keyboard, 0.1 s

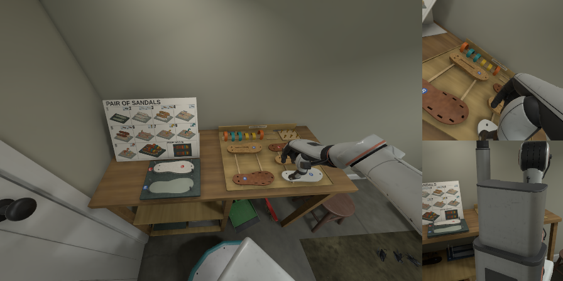R 329 514 333, -2 100 1, -5 -1 100, 36, tips 21 27 177, 22 107 178, 9 62 105, -14 57 93, -31 56 84. Base. Head 43 46. Camera 1395, 0 72 69, 100 0 0

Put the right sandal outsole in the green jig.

> d16 f2 s1 x1
